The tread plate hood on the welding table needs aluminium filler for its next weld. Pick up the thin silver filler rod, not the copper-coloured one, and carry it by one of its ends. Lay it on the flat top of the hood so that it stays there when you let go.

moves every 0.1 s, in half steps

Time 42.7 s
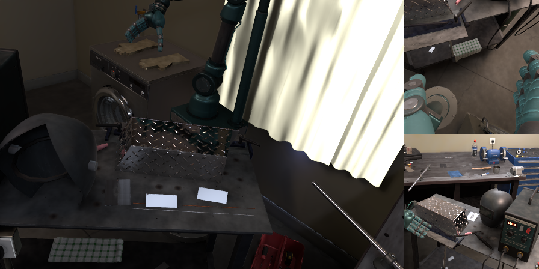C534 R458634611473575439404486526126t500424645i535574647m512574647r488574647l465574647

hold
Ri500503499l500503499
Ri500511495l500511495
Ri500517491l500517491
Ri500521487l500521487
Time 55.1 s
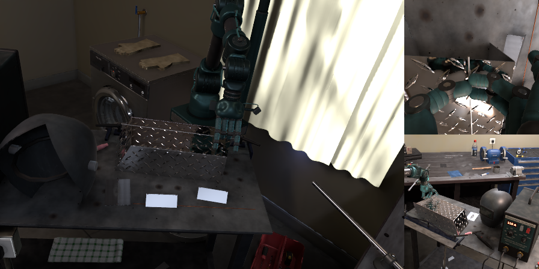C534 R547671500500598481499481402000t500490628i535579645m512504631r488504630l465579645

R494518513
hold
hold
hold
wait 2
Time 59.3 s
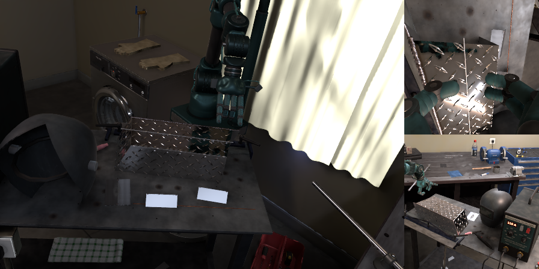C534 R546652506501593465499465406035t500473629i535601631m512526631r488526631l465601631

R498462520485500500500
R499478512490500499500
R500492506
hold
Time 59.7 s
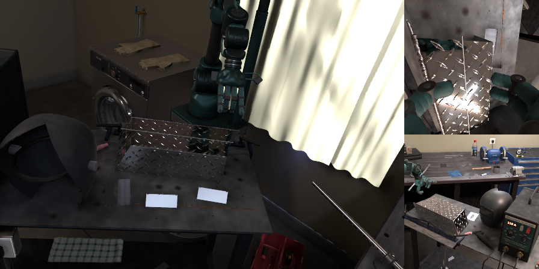C534 R546648508502591459498459409046t500467628i535602629m512532631r488532631l465602629

hold
hold
hold
hold
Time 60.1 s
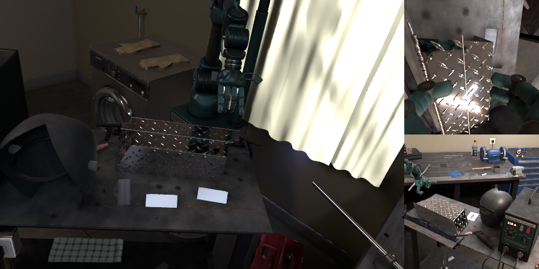C534 R546648508502591459498459409047t500466628i535602629m512532631r488532631l465602629

hold
hold
hold
hold
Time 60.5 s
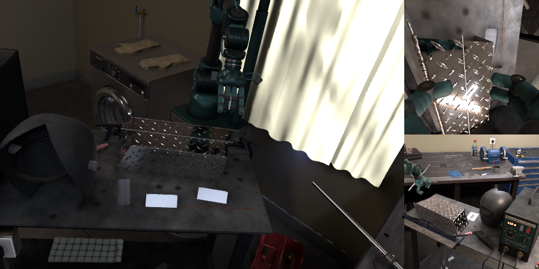C534 R546648508502591459498459409047t500466628i535602629m512532631r488532631l465602629

done
